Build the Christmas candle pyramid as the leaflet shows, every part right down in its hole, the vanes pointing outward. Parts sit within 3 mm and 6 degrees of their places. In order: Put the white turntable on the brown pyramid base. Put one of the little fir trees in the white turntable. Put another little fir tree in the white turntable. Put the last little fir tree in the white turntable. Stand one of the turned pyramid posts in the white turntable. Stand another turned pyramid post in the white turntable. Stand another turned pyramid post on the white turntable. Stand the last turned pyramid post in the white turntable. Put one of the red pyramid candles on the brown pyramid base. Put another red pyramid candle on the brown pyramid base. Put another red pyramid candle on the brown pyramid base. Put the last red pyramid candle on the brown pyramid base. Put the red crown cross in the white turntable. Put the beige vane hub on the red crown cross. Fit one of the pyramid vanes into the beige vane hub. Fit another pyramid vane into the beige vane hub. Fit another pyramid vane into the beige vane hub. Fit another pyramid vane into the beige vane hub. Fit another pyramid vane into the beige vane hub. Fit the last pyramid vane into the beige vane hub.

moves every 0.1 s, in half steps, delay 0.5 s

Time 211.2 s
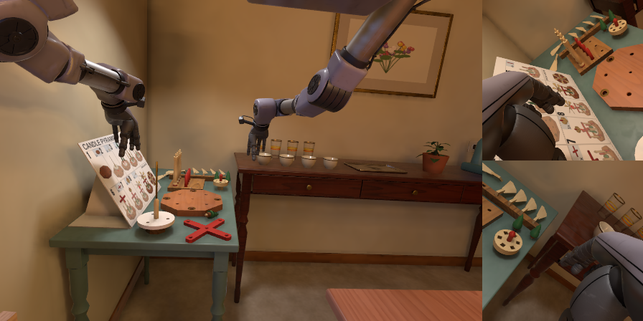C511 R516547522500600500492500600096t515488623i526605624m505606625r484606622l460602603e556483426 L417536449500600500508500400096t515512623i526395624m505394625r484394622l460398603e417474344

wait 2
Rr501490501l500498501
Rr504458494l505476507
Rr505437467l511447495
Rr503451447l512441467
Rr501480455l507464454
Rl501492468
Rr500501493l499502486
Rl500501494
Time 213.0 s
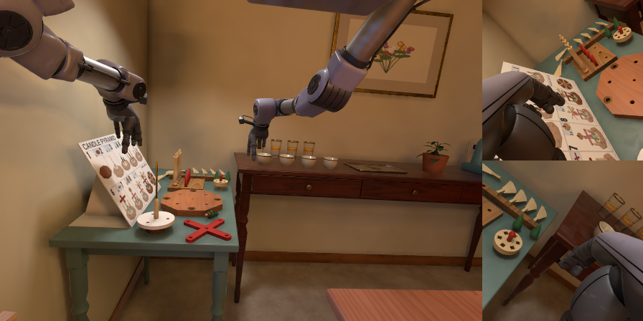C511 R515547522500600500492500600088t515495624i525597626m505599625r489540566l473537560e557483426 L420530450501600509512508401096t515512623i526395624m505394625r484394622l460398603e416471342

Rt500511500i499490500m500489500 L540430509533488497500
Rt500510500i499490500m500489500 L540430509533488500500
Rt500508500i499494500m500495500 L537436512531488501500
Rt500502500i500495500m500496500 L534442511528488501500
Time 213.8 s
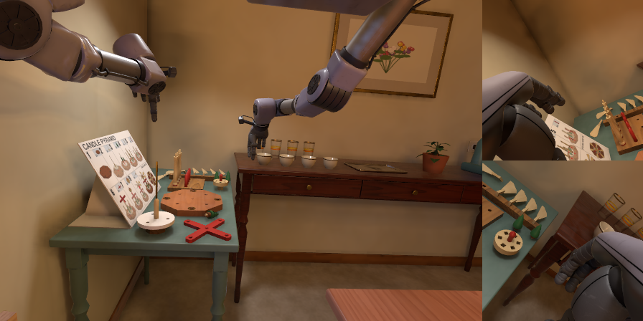C511 R516547522500600500492500600037t515520624i523573626m505573625r489540566l473537560e556483426 L436500456499585553530551419096t515512623i526395624m505394625r484394622l460398603e434478330

Rt499498501m500502501r500500501
Rt499496501l500500501
Rt500499500
R504500502502500499500
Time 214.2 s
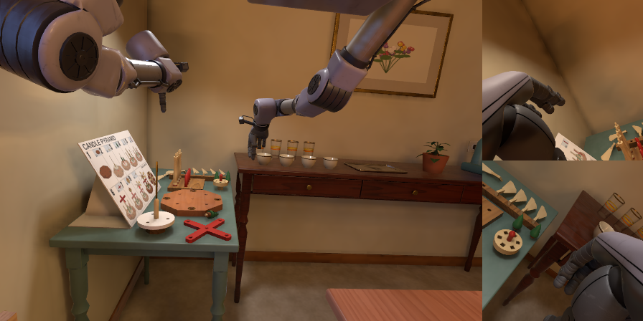C511 R515547522500600500492500600028t516525624i522567625m505569624r489540565l473537559e556483426 L439494458496579561532559426096t515512623i526395624m505394625r484394622l460398603e444484330

R511502507507502499500
R521504514512504499500
R532506521517506499500
R541502526524506499500
R551502529530506497500
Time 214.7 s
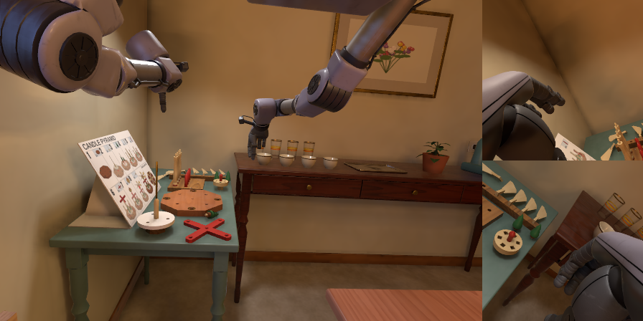C511 R516547522500600500492500600032t515524624i523570626m505570625r489540566l473537559e557483426 L439494457496579561532558425096t515512623i526395624m505394625r484394622l460398603e444484330

R558502528535506496500
R563494529540504496500
R567490524546500497500
R565482518549496497500
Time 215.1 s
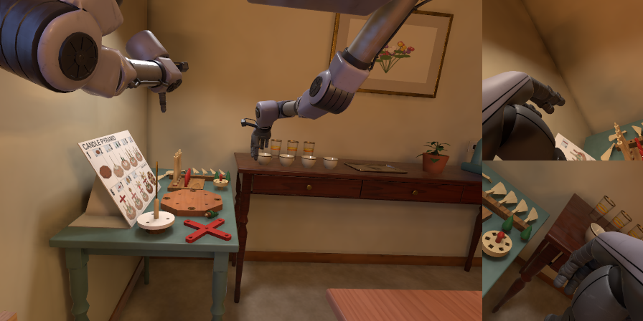C511 R521547526501600510495490599032t515524624i523570626m505570625r489540566l473537559e559485424 L439494457496579561532558425096t515512623i526395624m505394625r484394622l460398603e444483330

R563474512552490498500
R559462504552484502500
R557450498555478508500
R552436495551470516500
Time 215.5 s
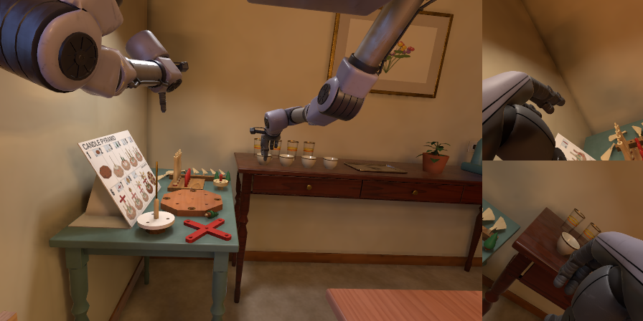C511 R533546533504593535498465593032t515524624i523570626m505571625r489540566l473537559e565490419 L439494457497579561532558425096t515512623i526395624m505394625r484394622l460398603e444483330

R543432490540462522500
R538434483528454523500
R530446474514450522500
R527460463502448519500
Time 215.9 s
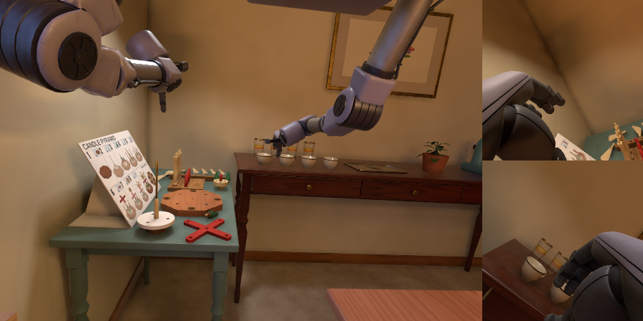C511 R546539536499574567491433574032t515524624i523571626m505571625r489540566l473537559e576495411 L439494457497579561532558425096t515512623i526395624m505394625r484394622l460398603e444483330

R526474452490448513500
R530486444479448509500
R536496439470450503500
R542508437460456498500
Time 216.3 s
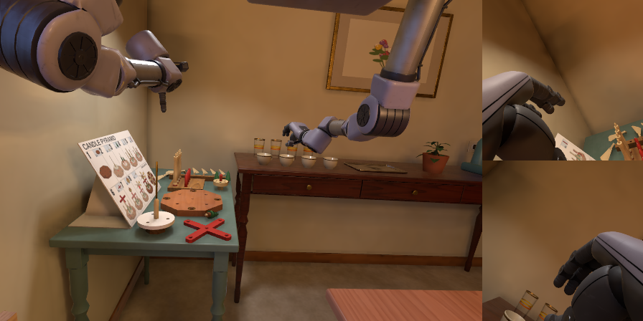C511 R553525534468552579484415550032t515524624i523571626m505571625r489540566l473537559e589497408 L439494457497579561532558425096t515512623i526395624m505394625r484394622l460398603e444483330

R546514436454462493500
R555516434449468487500
R560516438446476483500
R564516442447482481500
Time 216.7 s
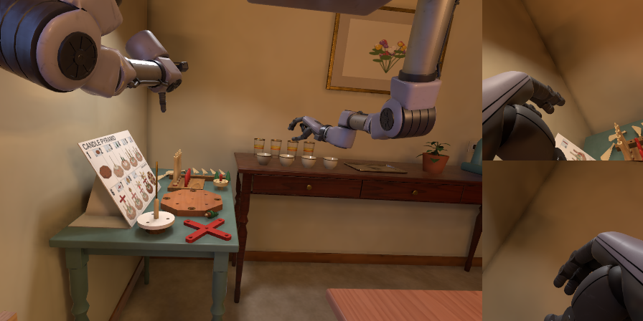C511 R558520522438555556473418550032t515524624i523571626m505571625r489540566l473537559e603495406 L439494457497579561532558425096t515512623i526395624m505394625r484394622l460398603e444483330

R563514451450490481500
R561512455453496479500
R559508459457500478500
R553504467464502480500
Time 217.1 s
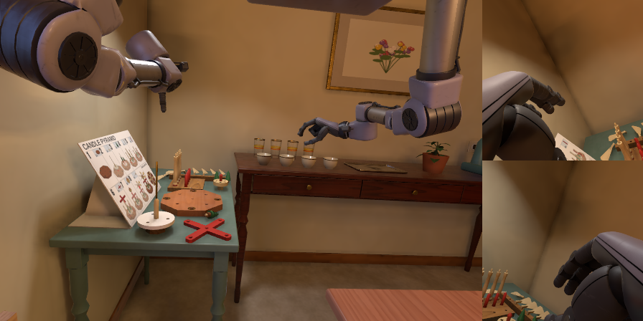C511 R568524507432572517453440565032t515524624i523571626m505571625r489540566l473537559e614493405 L439494457497579561532558425096t515512623i526395624m505394625r484394622l460398603e444483330

R546502474469504483500
R535502480477504487500
R525500486484502490500
R514500492491502495500
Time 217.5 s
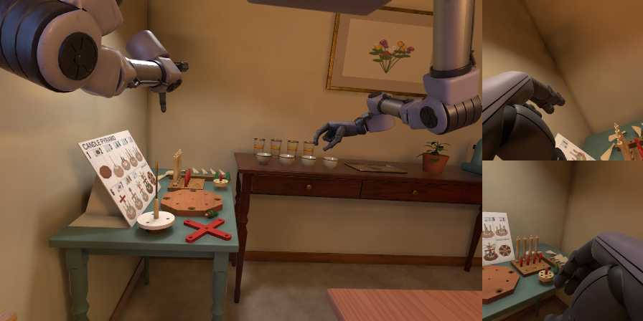C511 R582527495443581485443474578032t515524624i523571626m505571625r489540566l473537559e622490404 L439494457497579561532558425096t515512623i526395624m505394625r484394622l460398603e444483330

R506500498
R502500499499500498500
hold
hold
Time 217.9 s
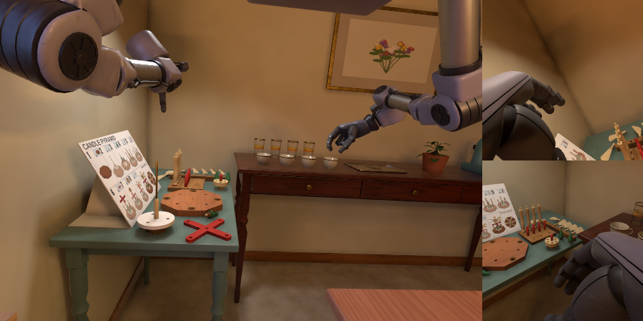C511 R592528488453582469443498582032t515524624i523571626m505571625r489540566l473537559e625488403 L439494457497579561532558425096t515512623i526395624m505394625r484394622l460398603e444483330

hold
B500499503
B500498509
B501497516
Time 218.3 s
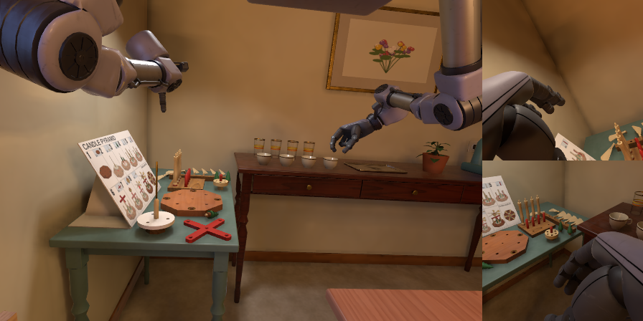C511 R592528488454583468444500583032t515524624i523571626m505571625r489540566l473537559e626487403 L439494457496579561532558425096t515512623i526395624m505394625r484394622l460398603e444484330

B501496523
B501494530
B502492538
B502491545
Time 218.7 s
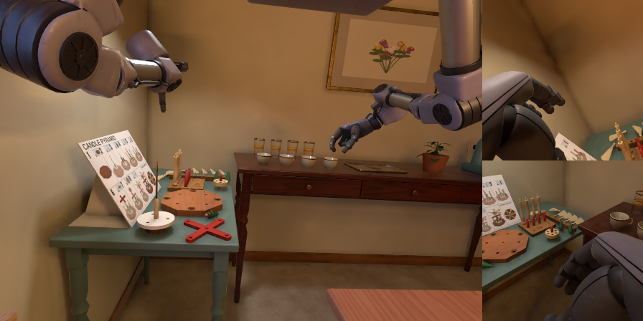C511 R591528489454583468443500582032t515524624i523571626m505571625r489540566l473537559e626487404 L438494456496579561533558426096t515512623i526395624m505394625r484394622l460398603e445484329

B503490551
B503489555
R500500500 B503488560
B503487565
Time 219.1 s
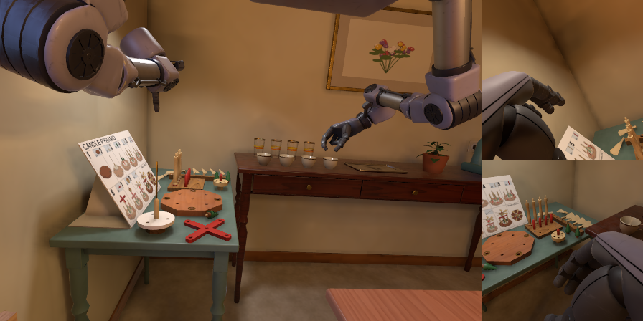C511 R583528494457583464436500577032t515524624i523571626m505571625r489540566l473537559e624487413 L434494449491579560539558429096t515512623i526395624m505394625r484394622l460398603e450483323

B503486572
B504485575
B504484579
B505484582
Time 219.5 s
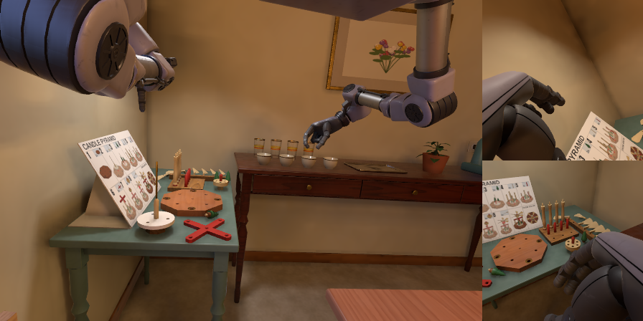C511 R567528503463583457425500566032t515524624i523571626m505571625r489540566l473537559e620487429 L426494435481579558550558436096t515512623i526395624m505394625r484394622l460398603e463483312

B505484582
B505483585
B504483588
B504483588
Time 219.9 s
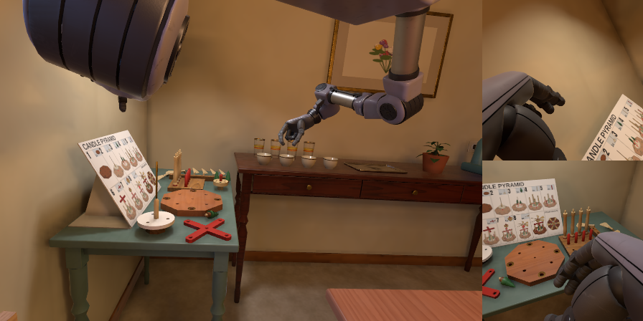C511 R542528510473583450412500547032t515524624i523571626m505571625r489540566l473537559e611488450 L420494413469579552563558448096t515512623i526395624m505394625r484394622l460398603e482483301

B505483587
B505483587
B505483585
B504484582
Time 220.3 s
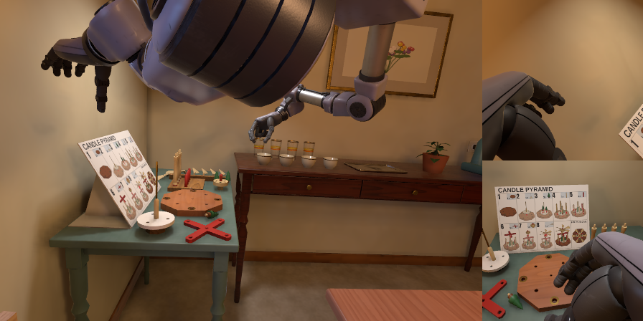C511 R514528511487583445403500524032t515524624i523571626m505571625r489540566l473537559e594487470 L419494387457579543573558465096t515512623i526395624m505394625r484394622l460398603e507483294

B504484582
B504485578
B504485575
B504486571
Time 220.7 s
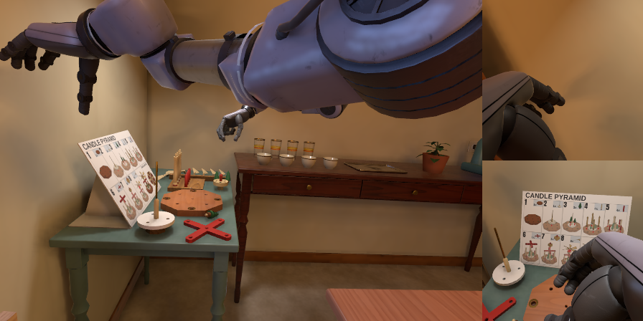C511 R485528505501583444400500499032t515524624i523571626m505571625r489540566l473537559e573487486 L424494361448579531580558485096t515512623i526395624m505394625r484394622l460398603e533483294

B504487566
B503488560
B502489555
B502490549
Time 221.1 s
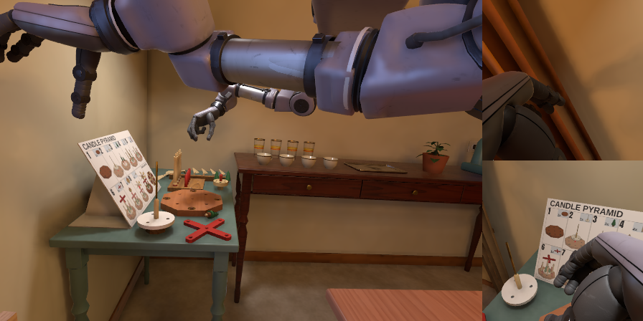C511 R460528494514583445403500476032t515524624i523571626m505571625r489540566l473537559e551487495 L435494340442579518581558504096t515512623i526395624m505394625r484394622l460398603e556483299

B502491544
B502493537
B501494530
B501495524
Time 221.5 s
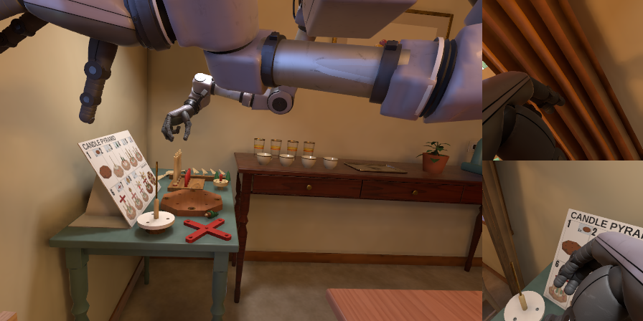C511 R443528481523583449409500459032t515524624i523571626m505571625r489540566l473537559e532487499 L447494325440579507579558518096t515512623i526395624m505394625r484394622l460398603e573483307

B501497516
B501498509
hold
hold
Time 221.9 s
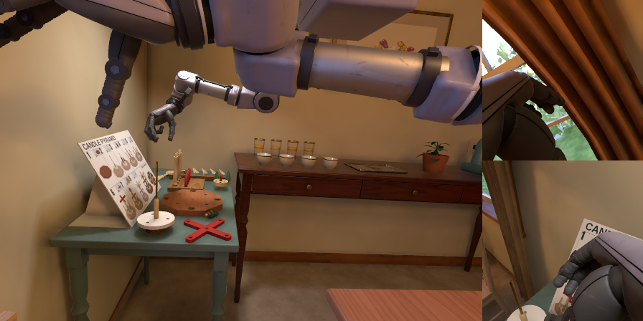C511 R434528471529583452414500449032t515524624i523571626m505571625r489540566l473537559e521487499 L455494317439579500576558527096t515512623i526395624m505394625r484394622l460398603e583483313

hold
hold
R500504500 L500504500
R500516500e500516500 L500516500e500516500
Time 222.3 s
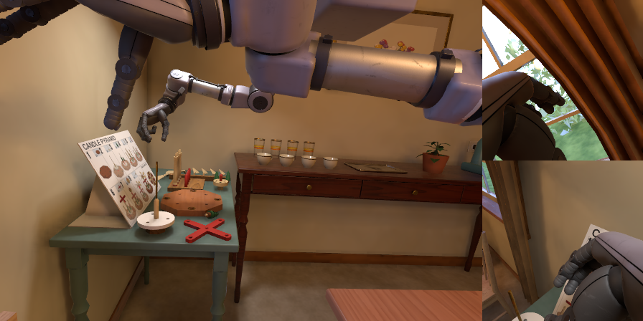C511 R432528469531583453416500446032t515524624i523571626m505571625r489540566l473537559e517487499 L458494315439579498575558530096t515512623i526395624m505394625r484394622l460398603e585483316

R500532500e500534500 L500532500e500534500
R500546500e500546500 L500546500e500546500
R500554500e499546496 L500552500e501546504
R500552500e499544496 L500552500e502544506
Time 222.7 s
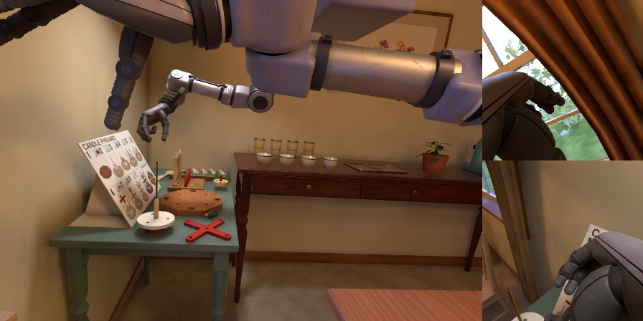C511 R432528469530583453416500446032t515524624i523571626m505571625r489540566l473537559e517488499 L457495315439579498575558530096t515512623i526395624m505394625r484394622l460398603e585484316

R500544500e500542500 L500546500e501542502
R500540500e500542500 L500542500e500542497
R500534500e500542503 L500536500e501542494
R500520500e501530504 L500520500e498530491
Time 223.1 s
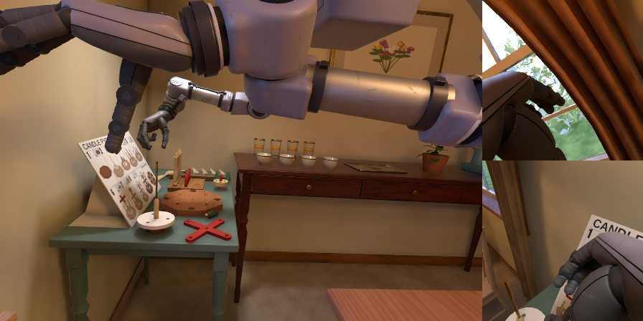C511 R432537469530583453416500446032t515524624i523571626m505571625r489540566l473537559e517496499 L457503315439579498575558530096t515512623i526395624m505394625r484394622l460398603e585492316

hold
hold
R500500500
hold
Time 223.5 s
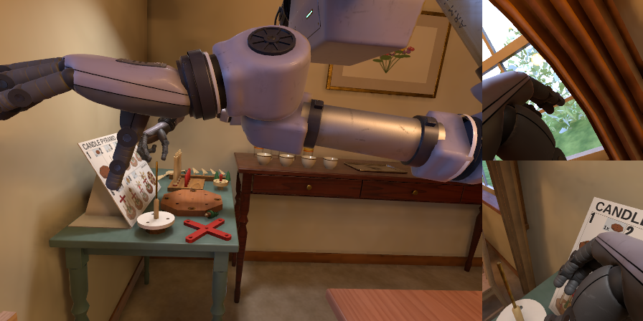C511 R432547469531583453416500446032t515524624i523571626m505571625r489540566l473537559e517505499 L458513315439579498575558530096t515512623i526395624m505394625r484394622l460398603e585501316

hold
R505510491500508500500
R516526478500522500500
R524538466500534500500
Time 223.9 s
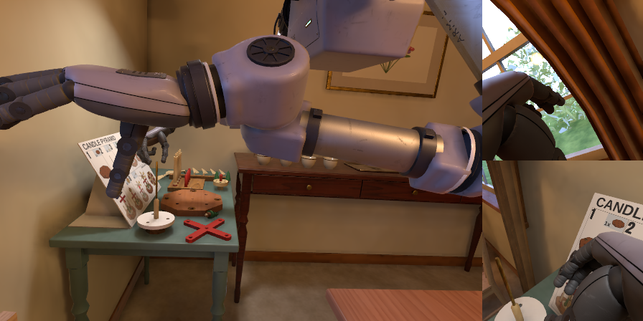C511 R432547469530583453416500446032t515524624i523571626m505571625r489540566l473537559e517506499 L457513315439579498576558530096t515512623i526395624m505394625r484394622l460398603e585502316

R526540462500538500500
R524540463500538500500
R524542463500538500500
R523540464498534501500
